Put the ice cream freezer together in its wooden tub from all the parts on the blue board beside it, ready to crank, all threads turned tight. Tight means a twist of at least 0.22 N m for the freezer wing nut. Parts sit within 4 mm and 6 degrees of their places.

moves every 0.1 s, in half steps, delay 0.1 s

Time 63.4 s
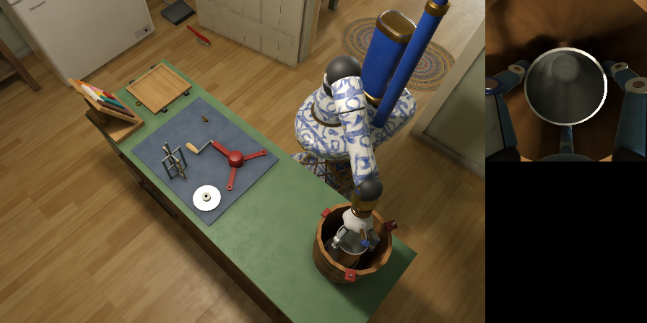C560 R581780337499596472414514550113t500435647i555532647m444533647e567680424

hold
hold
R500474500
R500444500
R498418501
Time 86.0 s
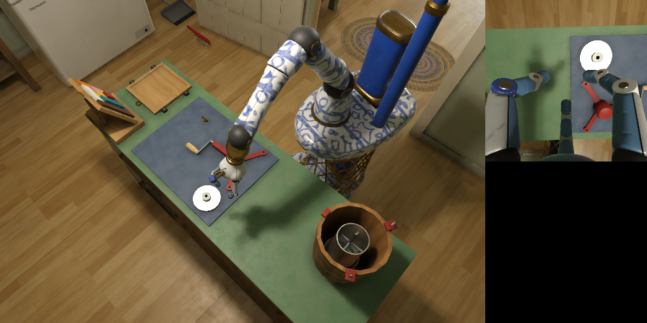C560 R478775386479596481477514596056t500464646i531518647m469518646e542676451

R418568537508520489500
R422572535508520489500
R431576531506518490500
R445574524506514490500
R466562516505508496500
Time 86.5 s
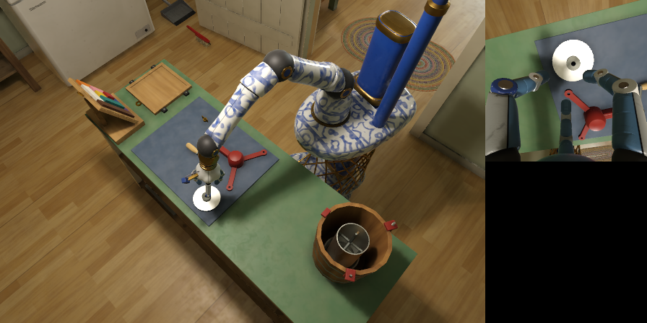C560 R458794395487599492495508600056t500464646i531518647m469518646e524693446

R482546509
R495524503
R498508501498500501500
hold
hold
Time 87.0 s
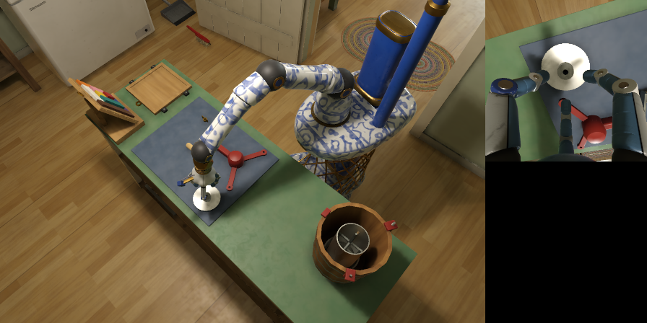C560 R454803397488599493498506600056t500464646i531518647m469518646e518701444

hold
hold
R499520498t500501500i498499500m502499500e491512500
R498544496t500506499i492495498m509495498e485526496
R498560496t500502500i497498500m503498500e483534493
R499564498t500507499i492495498m508495498
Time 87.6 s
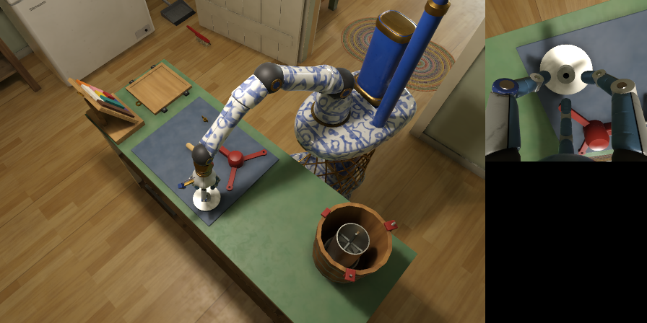C560 R454809397489599493498507600047t500467646i527516646m473515646e517703444

R500556500t500503501i499499501m501499501
R500542500t500502500i497498500m503498500
R500522500t500507498i490495497m510495497
Rt500500501i501501501m499501501
Rt500499501
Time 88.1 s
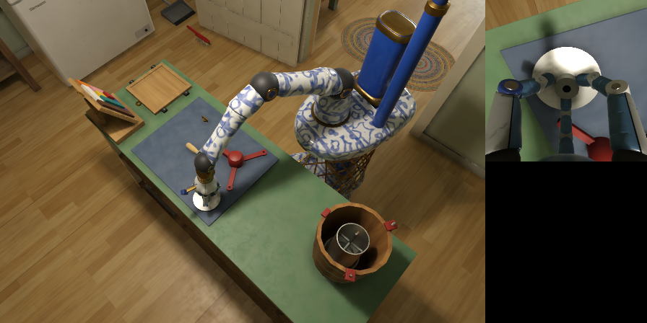C560 R454820396488599493498507600033t500474645i521512645m480511645e514711442

Rt500499501i503502501m497502501
Rt500505500
Rt500505500
Rt500505500
Rt500502499i497498499m503498499
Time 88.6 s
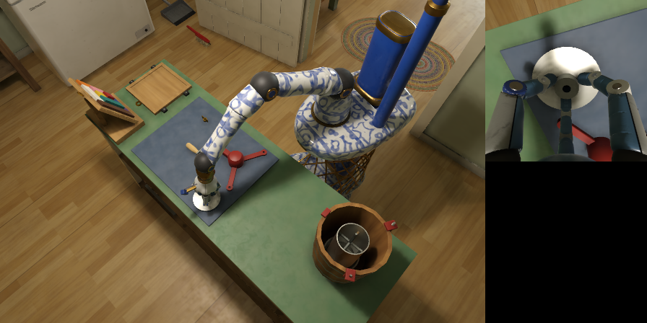C560 R454820396488599493498507600036t500476647i524514646m476514646e514711442

Rt500507497i489494496m511494496
Rt500512494i483490492m517490492
Rt500513494i484490492m517491492
hold
hold
R502478499i484492493m515492493
